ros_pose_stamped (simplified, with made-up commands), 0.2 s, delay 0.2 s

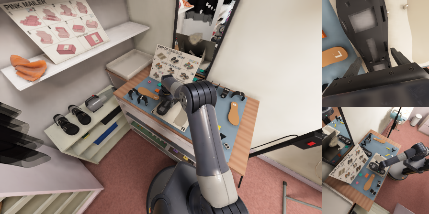R 445 460 55, 0 0 -100, 1 -100 0, 89. Base. Camera 1 198 707, 48 34 -81, 58 -82 0
pose: {position: {x: 0.4452, y: 0.4597, z: 0.0546}, orientation: {x: 1.000, y: 0.006, z: 0.002, w: 0.001}}
gripper: {position: 0.0888}
base: {forward: 0.0000, left: 0.0000, turn_left: 0.000}

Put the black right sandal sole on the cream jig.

pose: {position: {x: 0.4836, y: 0.4128, z: 0.1123}, orientation: {x: 0.999, y: 0.006, z: 0.053, w: -0.001}}
base: {forward: -0.0001, left: -0.0002, turn_left: 0.000}
